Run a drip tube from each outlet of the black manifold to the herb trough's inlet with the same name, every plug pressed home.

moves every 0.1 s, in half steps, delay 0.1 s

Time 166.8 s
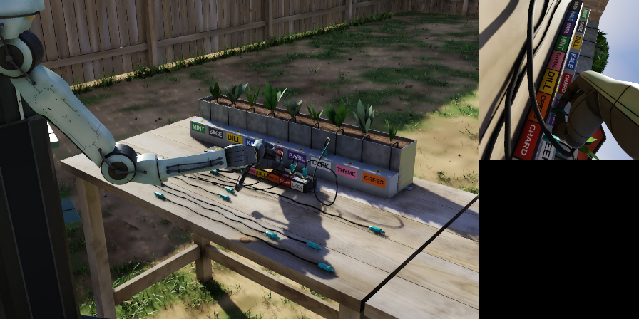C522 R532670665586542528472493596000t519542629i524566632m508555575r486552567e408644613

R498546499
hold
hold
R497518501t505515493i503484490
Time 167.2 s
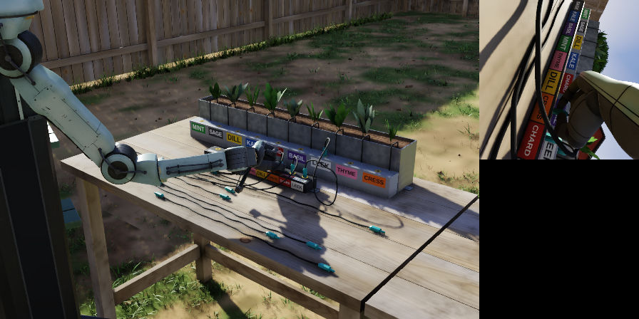C522 R532671664587541528472493596000t516543628i524567632m508555575r486552567e409644613

R497500501t501501499i501498499
R497498501t499500500i499500500
R496498501t499499500i498501500
R494498500i499501500
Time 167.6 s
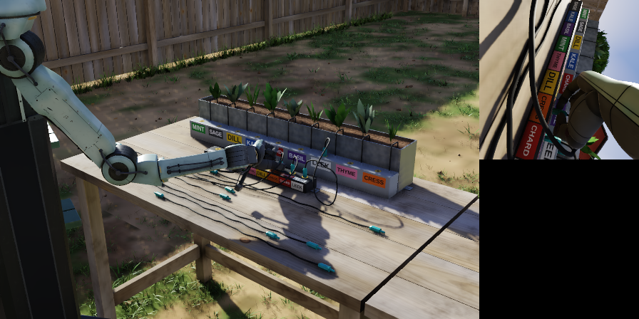C522 R532671665586543528472493596001t516541628i525568633m508555575r486552567e408644613

R492496498t500499499
R483494495t500496499i499504499
R471488491t503492500i499509499m500499506r500498505
R454474487t505490501i499511498m500499507r500498506
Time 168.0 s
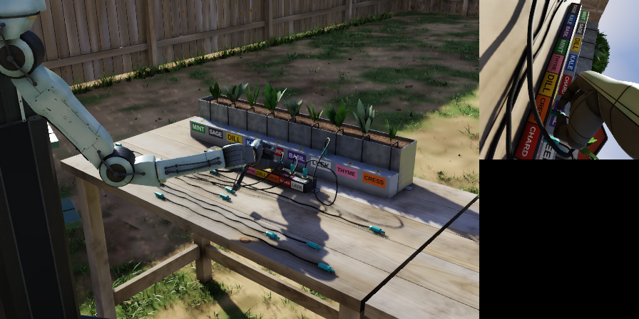C522 R529670664586543528472493596004t516539628i524569633m508555575r486552567e406646612

R439460487501500503500t505490501i499511499m500500507r500499506
R427454500503498509500t503490501i499510499m500500507r500499507
R417458515505496518500t501493500i499507499m500499506
R411470536506494527500t500497500m499499505r500498505
